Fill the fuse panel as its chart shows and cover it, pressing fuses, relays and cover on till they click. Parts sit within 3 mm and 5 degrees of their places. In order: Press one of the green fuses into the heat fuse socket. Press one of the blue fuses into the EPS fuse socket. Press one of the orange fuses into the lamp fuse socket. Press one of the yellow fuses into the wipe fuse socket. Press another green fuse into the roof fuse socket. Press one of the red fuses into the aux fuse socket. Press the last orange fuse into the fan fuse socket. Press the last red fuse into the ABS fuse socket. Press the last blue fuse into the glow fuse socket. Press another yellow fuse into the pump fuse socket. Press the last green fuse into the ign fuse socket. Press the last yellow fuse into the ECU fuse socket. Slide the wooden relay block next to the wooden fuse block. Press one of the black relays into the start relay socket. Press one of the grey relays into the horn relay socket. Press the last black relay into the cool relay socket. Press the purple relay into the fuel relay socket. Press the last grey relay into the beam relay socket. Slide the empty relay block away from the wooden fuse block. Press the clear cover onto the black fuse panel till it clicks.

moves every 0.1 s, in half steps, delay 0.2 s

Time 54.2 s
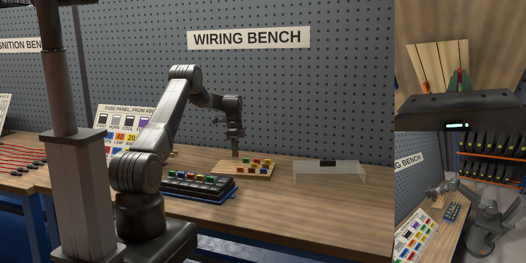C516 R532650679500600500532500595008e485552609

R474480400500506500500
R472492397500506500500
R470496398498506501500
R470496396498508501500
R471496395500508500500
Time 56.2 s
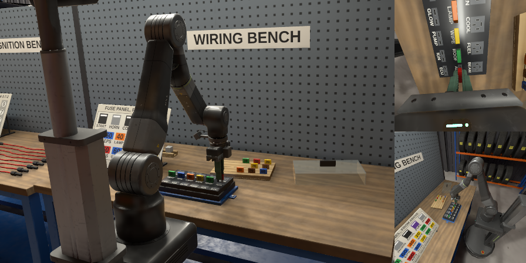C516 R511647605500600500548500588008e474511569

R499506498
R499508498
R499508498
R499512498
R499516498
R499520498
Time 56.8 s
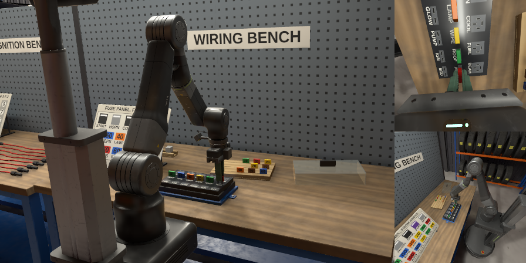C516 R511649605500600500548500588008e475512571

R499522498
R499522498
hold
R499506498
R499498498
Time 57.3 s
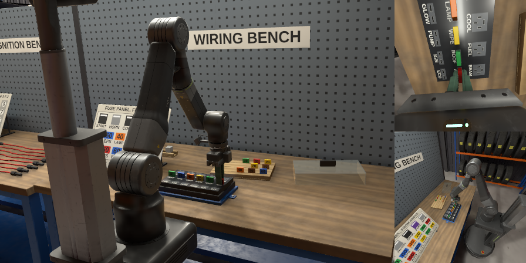C516 R511652605500600500548500588008e476514573

R499496498
hold
hold
R499496498500500500512
hold
hold
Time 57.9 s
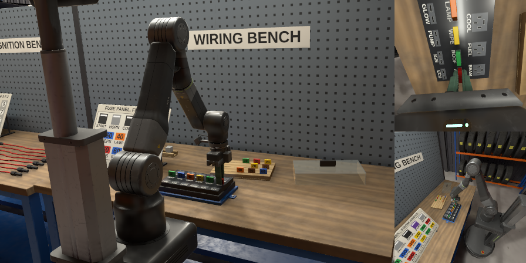C516 R511652605500600500548500588008e476514573

hold
R499488498
R499470498
R506460510
R519458535500496500500
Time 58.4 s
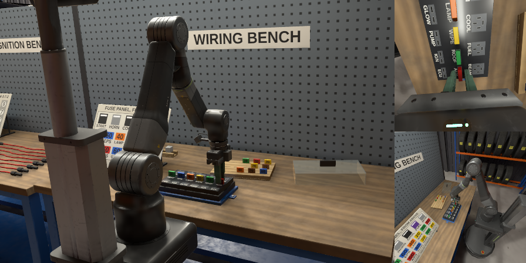C516 R511650605499600500548500588020e476513572

R532470560500492500500
R540488576500490500500
R544500586500490500500
R544504586500490500500
R544504586502488499500
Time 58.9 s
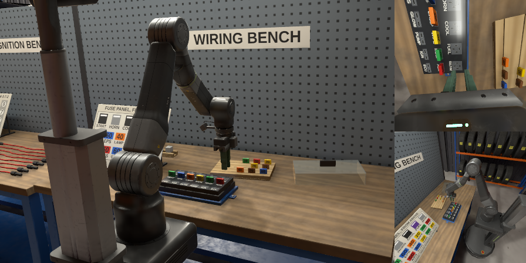C516 R519642619499600500542500591020e476514573

R544504586501488497500
R543508582501490497500
R541518578502490499500
R534528560500492500500
R518536532500496500500
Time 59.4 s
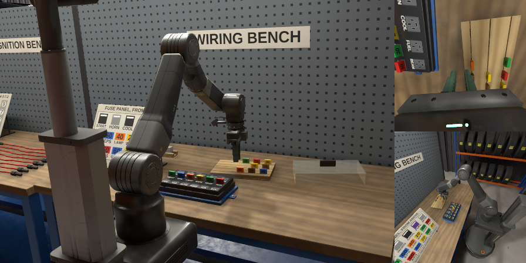C516 R532644643500600500533500595020e484526587

R504528509
R500512500
hold
hold
hold
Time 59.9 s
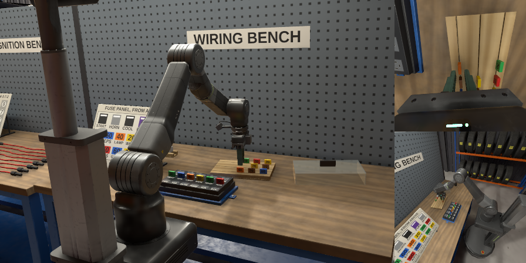C516 R535651650500600500530500595020e488535595

R495510498500502500500
R491524499500504500500
R494534500
R497536499
R499522498
R499506498
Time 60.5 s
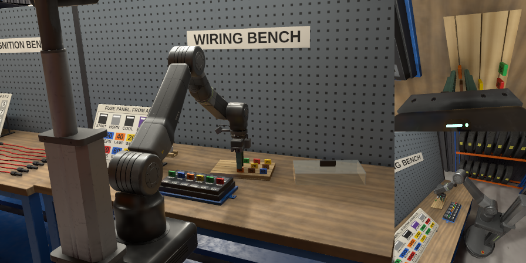C516 R534656650500600500532500595020e488538597

hold
R499498498502500499480
hold
hold
hold
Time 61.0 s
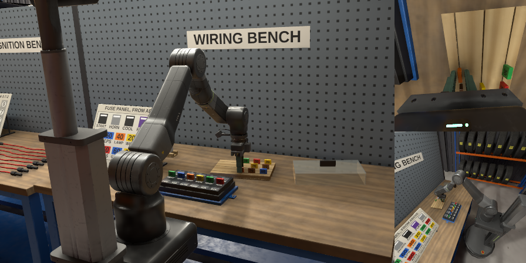C516 R534659650500600500532500595020e489539598

hold
hold
R499494498
R499478498
R497454497
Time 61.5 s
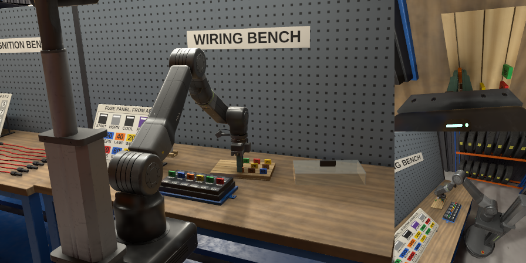C516 R534659650500600500532500595008e489539598

R491428495
R478414490
R448432478498504501500
R417460467498506501500
R402482463500506500500
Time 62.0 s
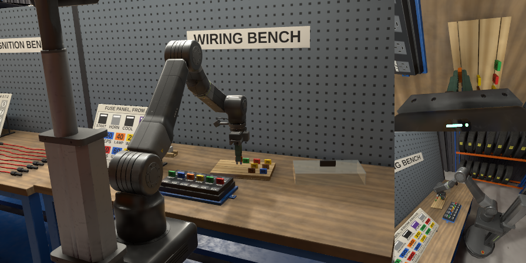C516 R532645649500600501532499595008e485530591

R399492460500508500500
R400498457501508502500
R400498457501506502500
R398496458498506501500
R398496458498508501500
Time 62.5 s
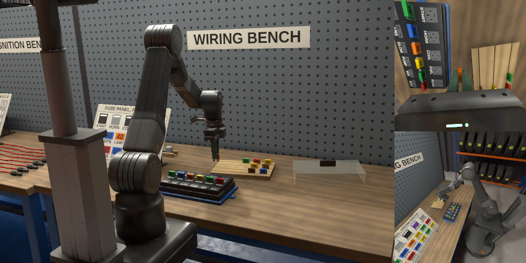C516 R507639639500600500538499593008e470518582

R400498457501508502500
R400496457501506502500
R401496459500506500500
R404500462500508500500
R422510468
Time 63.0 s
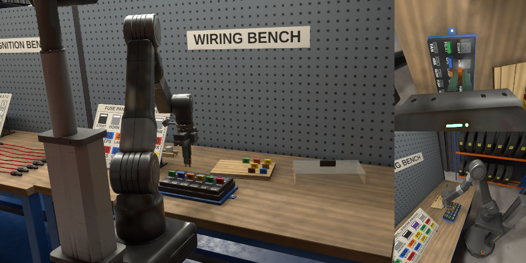C516 R479639628500600500544500590008e455510572

R444522476499502503500
R470534486499502503500
R491540495
R502526499
R502508499
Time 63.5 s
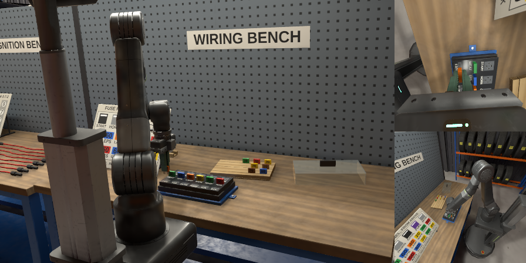C516 R460643621500600500548500588008e446508570

hold
hold
R499500498
R501504497
R502508499
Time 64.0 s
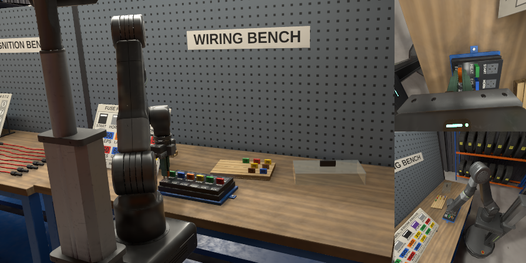C516 R460647621500600500548500588008e446510574

R502510499
R499512498
R499516498
R499520498
R499522498
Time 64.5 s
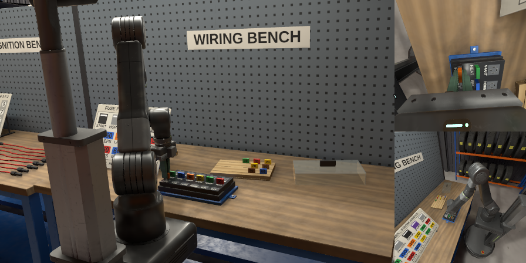C516 R460649621500600500548500588008e446511575

R499522498
hold
R499506498
R499498498
R499496498
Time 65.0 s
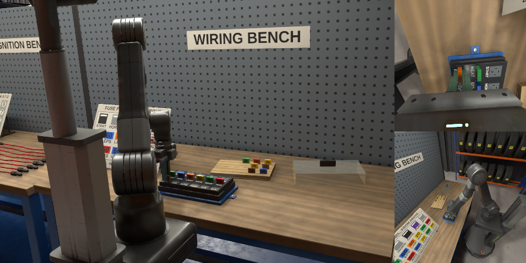C516 R460652621500600500548500588008e446512578

hold
hold
R499496498502500499512
hold
hold
hold
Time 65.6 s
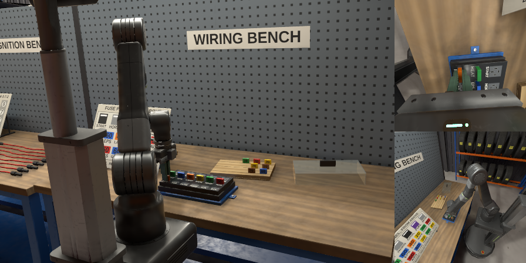C516 R460652621501600500548500588008e446512577

hold
hold
R501488497
R501466497
R518454508
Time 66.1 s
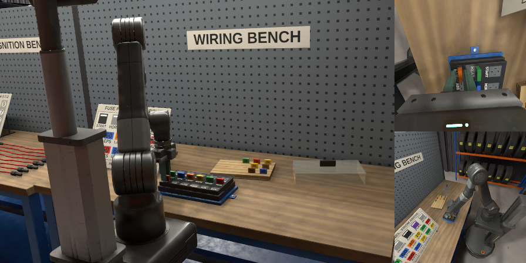C516 R460651621501600500548500588020e446512577

R549458525500498500500
R575472540498496501500
R589490547498494501500
R595500551500494500500
R595502551502494499500
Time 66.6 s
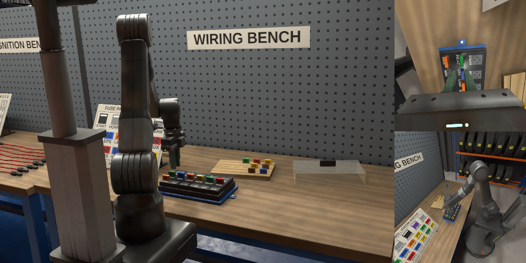C516 R472642627500600500546500589020e451510573

R594502550502494499500
R594502550500494500500
R595502551499494498500
R595502551501494497500
R594500550502494499500
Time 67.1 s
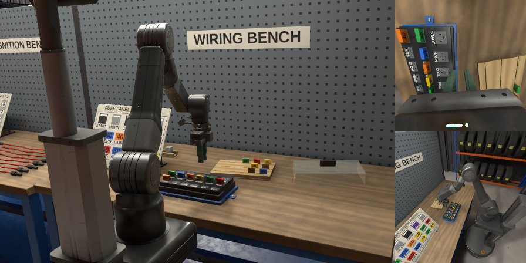C516 R499643642499600500541501591020e465518584

R594500550502494499500
R594502550
R592502550500496500500
R592500550500494500500
R594500550501494497500
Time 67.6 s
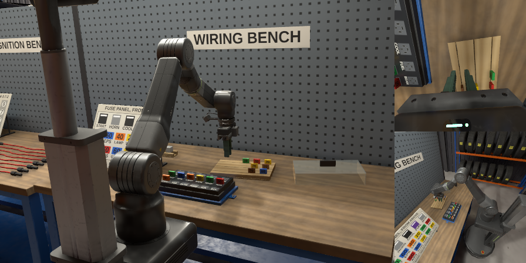C516 R525643657499600500536500593020e479530594

R592506550501494497503
R590514549502494499500
R570524538500494500500
R539536521
R514532507
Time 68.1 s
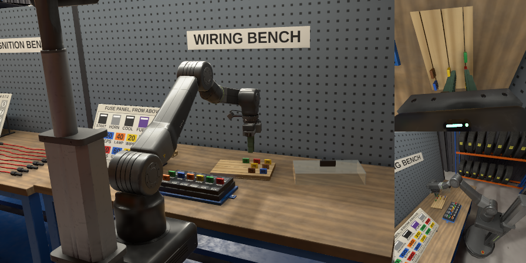C516 R551646671499600500530500595020e494551604

hold
R499500498
hold
hold
hold
hold
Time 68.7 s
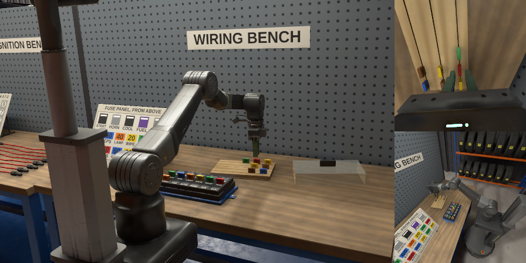C516 R554651673500600500530500596023e498560607

R501510497502504499500
R502524495502506499500
R502536495500504500500
R501536497
R499522498
hold
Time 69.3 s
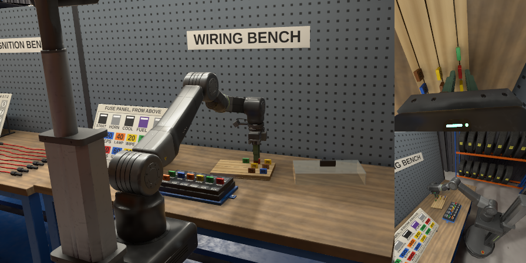C516 R555656672500600500532500595023e498562607

hold
R497498499500500500477
hold
hold
R499498498
hold
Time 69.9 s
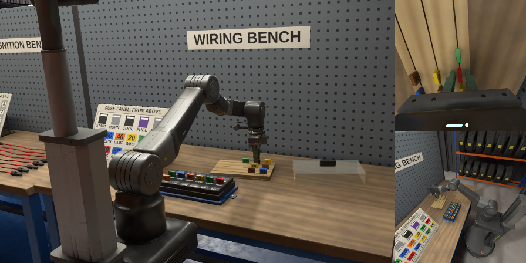C516 R555659672500600500532500595023e499563608

hold
R499494498
R499478498
R497454499
R491428495
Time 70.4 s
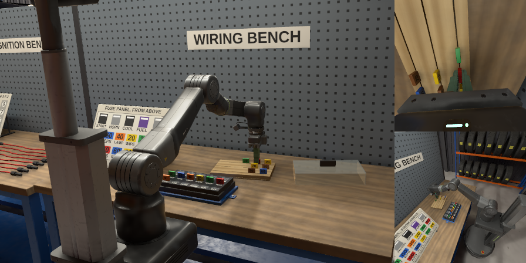C516 R555659672500600500532500595008e499563608

R481414486
R454430467500502500500
R427460450500504500500
R413482443500506500500
R410492440498506501500
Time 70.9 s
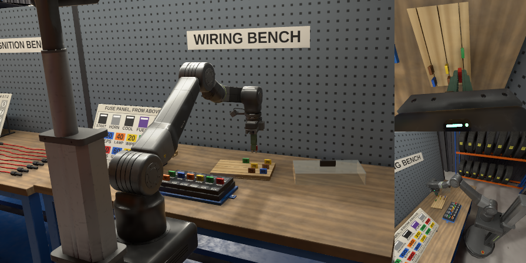C516 R550642669500600500533500594008e494549602

R410496440498504501500
R410496440500504500500
R409498438500506500500
R411498437499506503500
R412496439499504503500
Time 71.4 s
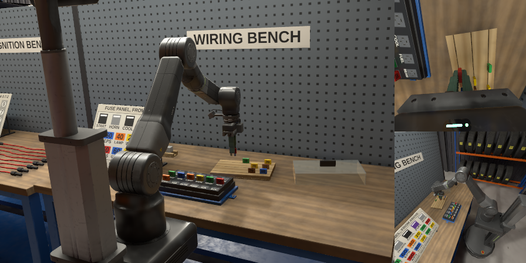C516 R525639653501600500538499593008e480528591

R410496440500504500500
R410498440500506500500
R410498440500506500500
R412496439498506501500
R412496439499504503500
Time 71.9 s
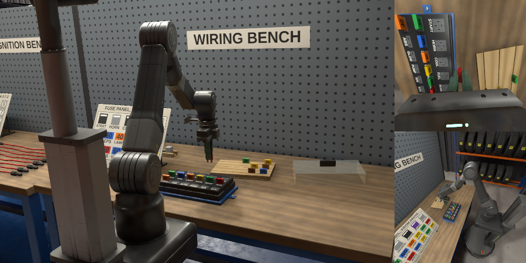C516 R500639636500600500542499591008e466515579

R412498439501504502500
R415500442500506500500
R431510453
R451522466
R475536482499502503500
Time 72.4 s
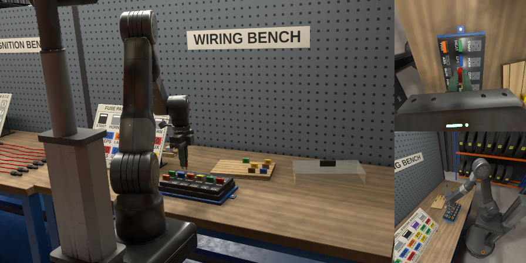C516 R476639620501600500547499588008e454507568

R493540494
R502526499
hold
hold
hold
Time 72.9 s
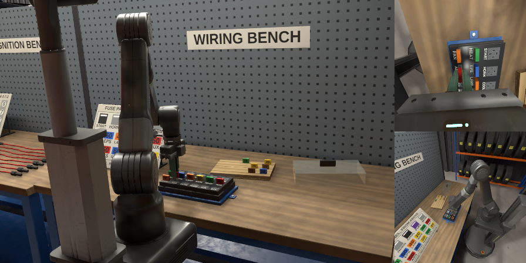C516 R469647616500600500548501588008e451509572

R499502498
R499504498
R499506498
R499510498
R501514497
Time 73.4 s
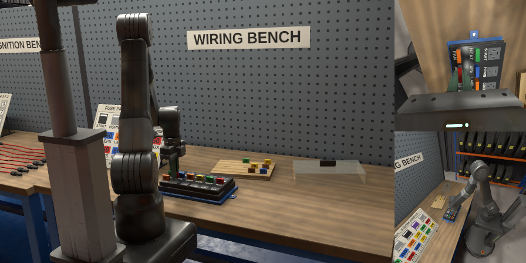C516 R469648616500600500548500588008e451509572

R502516499
R499520498
R499522498
R499522498
R499516498500500500500
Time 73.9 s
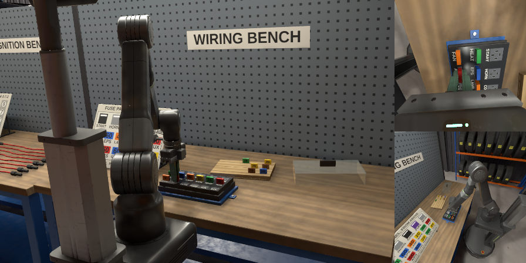C516 R469651616500600500548500588008e451511575

R499506498
R499498498
R499496498
hold
hold
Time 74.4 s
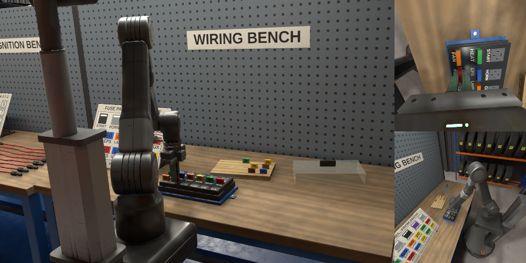C516 R469652616500600500548500588008e451511576

R499496498500500500512
hold
hold
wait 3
R501488497
R501466497
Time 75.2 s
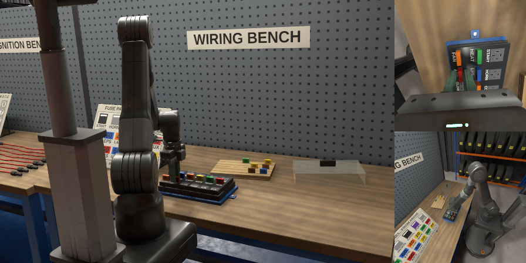C516 R469651616500600500548500588020e451511576

R519456503
R551458513500496500500
R579472523500494500500
R594490528500494500500
R601500529500494500500
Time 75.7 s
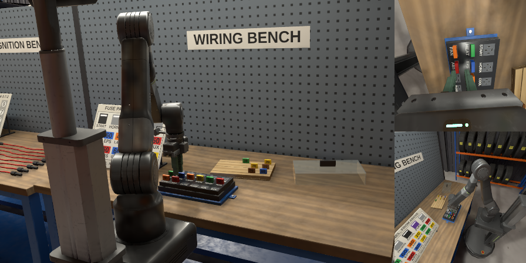C516 R474643617500600500547500588020e454508570

R601502529500494500500
R600502528499494498500
R600502528501492497500
R601502529502492499500
R601502529500494500500
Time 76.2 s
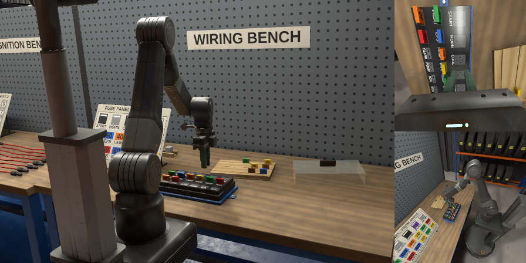C516 R502642626499600499542501591020e468513576

R600502528499494498500
R600502528501494497500
R600500528502494499503
R598500528500494500500
R598506528499494498500
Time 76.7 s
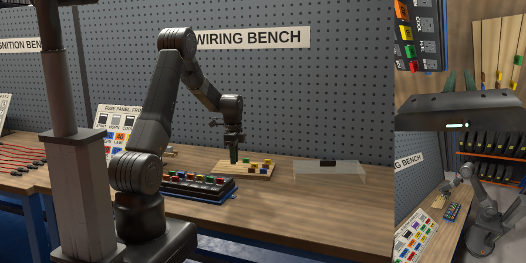C516 R530643634500600500536500593020e483523583

R597514529501494497500
R574526521502494499500
R540536512
R514530503
R502514499
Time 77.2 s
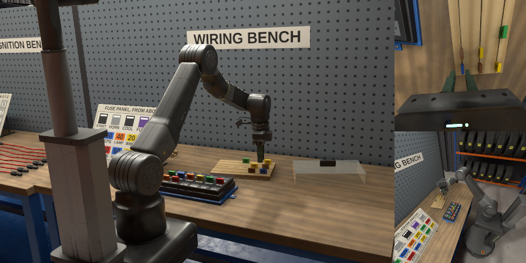C516 R556647642499600500530500595023e499537590

hold
R497498499
hold
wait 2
R496498502
hold
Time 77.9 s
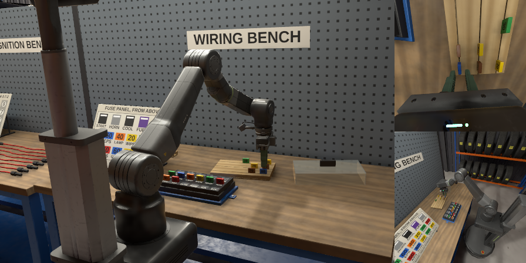C516 R558651642500600500530500596023e501540591

hold
hold
R495512498500502500500
R491526499500506500500
R494534500
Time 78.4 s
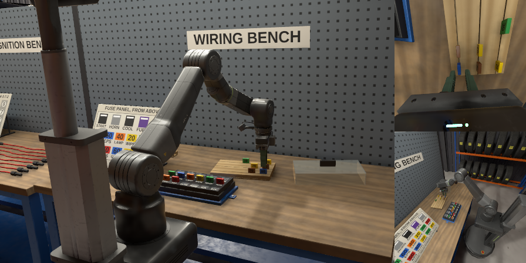C516 R558651643500600500530500595023e500540591

R498534501
R497522499
hold
hold
R499498498500500500477
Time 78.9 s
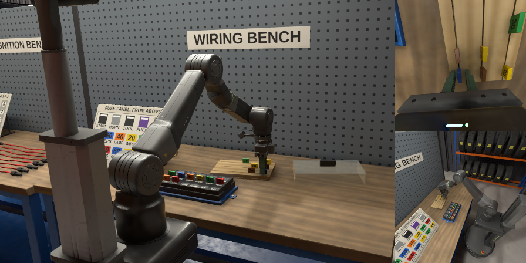C516 R557659643500600500532500595023e502544594

R499498498
hold
hold
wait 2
R497496499
R497480499
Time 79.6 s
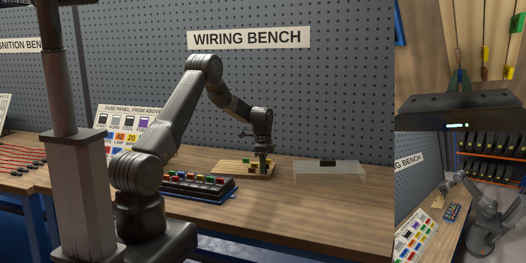C516 R557659643500600500532500595008e502544594

R497458499
R494432496
R484418492
R455430480500502500500
R427454470500504500500
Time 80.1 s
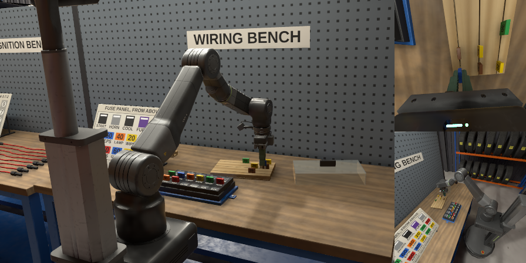C516 R556648642500600500532500595008e499539591

R411476463500506500500
R406492461498506501500
R405498459498506501500
R405496459500506500500
R403496460500506500500
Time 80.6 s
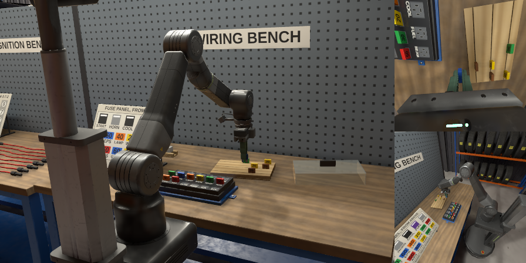C516 R535640634500600500536500593008e486524582

R403496460500506500500
R405496459501506502500
R405496459501506502500
R405498459498506501500
R405498459498506501500
